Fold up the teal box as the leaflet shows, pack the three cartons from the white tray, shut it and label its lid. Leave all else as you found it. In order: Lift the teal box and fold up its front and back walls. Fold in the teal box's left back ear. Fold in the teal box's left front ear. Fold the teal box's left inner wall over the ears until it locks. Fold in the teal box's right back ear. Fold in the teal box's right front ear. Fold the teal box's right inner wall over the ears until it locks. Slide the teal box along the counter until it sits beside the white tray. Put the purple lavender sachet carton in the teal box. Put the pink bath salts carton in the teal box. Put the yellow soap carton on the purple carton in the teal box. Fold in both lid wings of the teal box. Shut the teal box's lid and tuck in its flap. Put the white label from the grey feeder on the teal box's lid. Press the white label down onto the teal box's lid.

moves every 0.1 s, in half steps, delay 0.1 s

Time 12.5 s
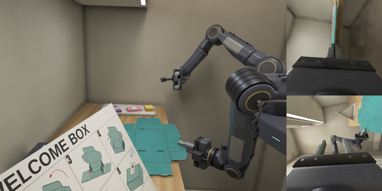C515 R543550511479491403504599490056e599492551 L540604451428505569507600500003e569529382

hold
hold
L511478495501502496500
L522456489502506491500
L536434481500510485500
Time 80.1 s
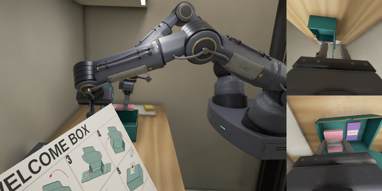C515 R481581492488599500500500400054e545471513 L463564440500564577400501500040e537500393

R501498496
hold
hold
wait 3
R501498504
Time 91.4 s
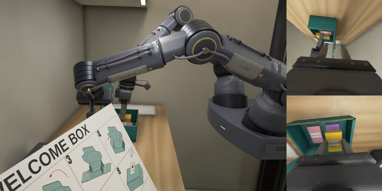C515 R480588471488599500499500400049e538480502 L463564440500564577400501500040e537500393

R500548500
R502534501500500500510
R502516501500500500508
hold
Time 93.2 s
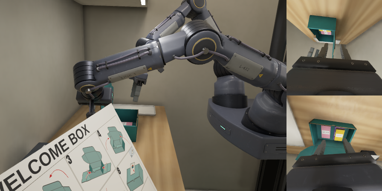C515 R495562483479598497527503404057e561458518 L463564440500564577400501500040e537501393

R557432552503466510500
R552436556503466510493
R546438559501466510500
R538444566496468509497
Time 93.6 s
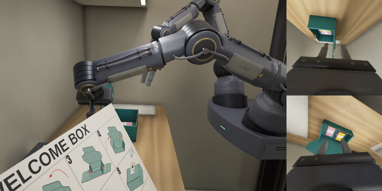C515 R506548495472596492551508414044e581452533 L463564440500564577400501500040e537501393

R529450571495468510500
R515458579493466510500
R501464583490466509500
R485476584487468506500
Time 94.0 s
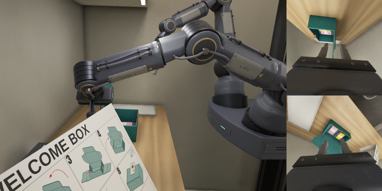C515 R509538512469593479570507428041e597451542 L463564440500564577400500500040e537501393

R471488579485468506500
R454502563485468504500
R444512543487466504500
R436522523488464503500
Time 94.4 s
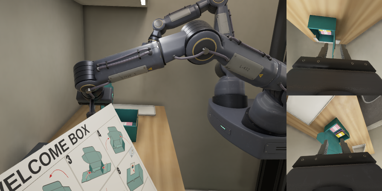C515 R500538526473588461585502447041e587453544 L463564440500564577400500500040e537501393

R432526509490466503500
R427530500492466502500
R425534493492466502500
R419538486492464500500
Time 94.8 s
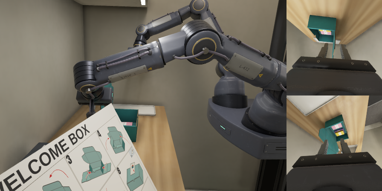C515 R483545526484585449596500471041e565464547 L463564440500564576400500500040e537501393

R417540480494466500500
R419540478494468502500
R428536475494470502500
R454524484496482501500
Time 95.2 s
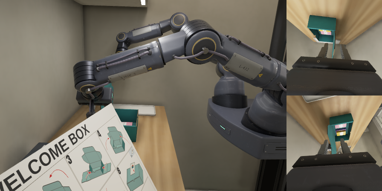C515 R466554522499582443600499496041e542485546 L463564440500564576400500500040e537500393

R483508492499494502500
hold
R502496499
hold
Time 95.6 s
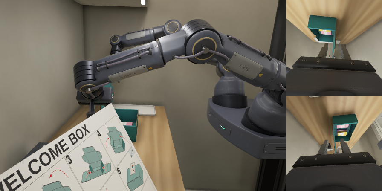C515 R463555521500582442600500499041e539488545 L463564440500564577400500500040e537500393

hold
R502518485 L503514518
R502540472 L503530539500502500500
R501550466 L503538547
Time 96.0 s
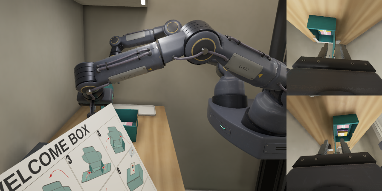C515 R463560518500582442600500499041e539489545 L463568444501564577400501501040e536502395

R502544470502500501500 L502534541501500502500
R503524482 L503520524
R504506493
hold
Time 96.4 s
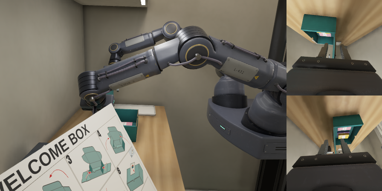C515 R463566514499582443600500499041e537490544 L463573450501564577400500501040e535504397

R502498499500500500493 L502498499500500500460
hold
hold
hold
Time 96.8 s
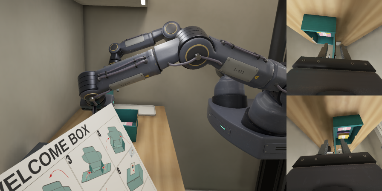C515 R463566514500582443600500499035e537491544 L463573450501564577400500501029e535504397

R504498499500500500493
hold
R502498499500500500493
hold
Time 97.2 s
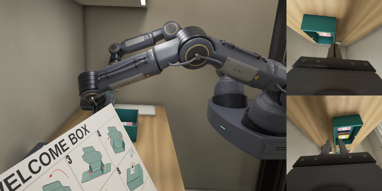C515 R463566514500582443600500499021e537491544 L463573450501564577400500501002e535504397

R501498498500500500493
hold
R504498499501500502495
hold
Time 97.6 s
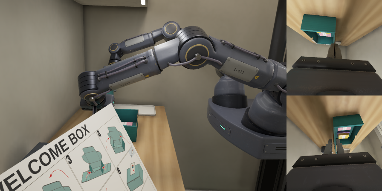C515 R463566514499582443600500499008e537490544 L463573450501564577400500501002e535504397

R502498499500500500497
hold
R504498499500502500497 L504498499500498500500
R506498498500516500500 L506498500500486500500
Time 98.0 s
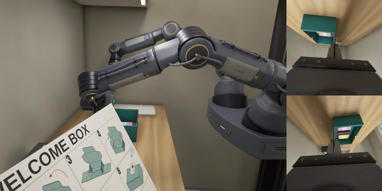C515 R463566514499582443600500499002e538490544 L463573450500564577400500500002e535504397

R510498497500530500500 L511498501500472500500
R513498496500536500504 L513498500500464500500
R513498496500536500500 L511498503500464500500
R511498495500536500500 L511498503502464499500
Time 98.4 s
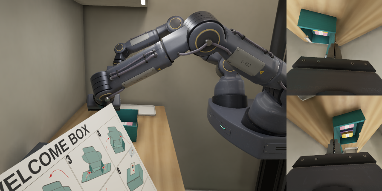C515 R465566514485582445596500474002e544482545 L465573450481564574403500476002e541493393

R511498495500536500500 L511498503502464499500
R511498495500536500500 L512498505501464498500
R511498495500536500500 L510498505501464498500
R510498493500536500500 L510498505500464500500e515476500
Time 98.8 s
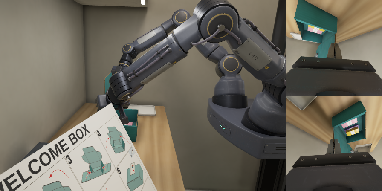C515 R467566513470582451586500449002e550474544 L466573451462564567413500450002e546485390

R510498493500536500500 L510498505500464500500
R510498493500536500500 L510498507501466498500
R510498491500534500500 L508500506501466498500
R507498490500536500500 L508500506500464500500
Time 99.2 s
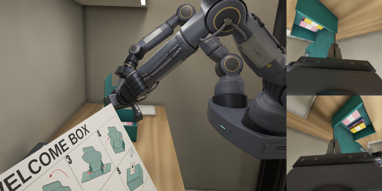C515 R469566512458582461568500427002e554468540 L468573452445564554430501428002e548483387

R507498490500536500500 L509500508500464500500
R507498490500534500500 L509500508501466498500
R505500490500534500500 L507500508501466498500
R505500490500536500500 L505500509500464500500
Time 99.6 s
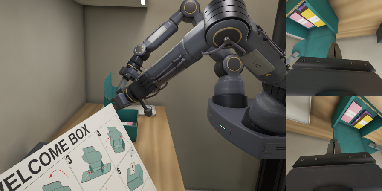C515 R470566510449582474546500411002e557464532 L469573454433565536453501412002e547491379

R505500490500536500500 L505500509500466500500e480522518
R505500488500536500500 L505500509500466500500e479516529
R503500489500534500500 L503500510499466498500e480510537
R503500489500536500500 L503500510501464498500
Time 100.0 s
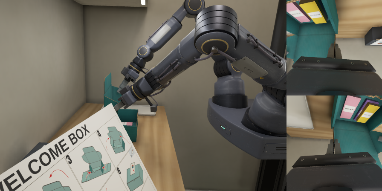C515 R471566508444582489520500402002e558461517 L470573456425565517478500402002e542495385

R503500489500536500500 L503500512502466499500
R505502490501532504500 L505500509501470504500
R508504493501526510500 L509502508501474510500
R516510497500514521500 L512506505502484520500
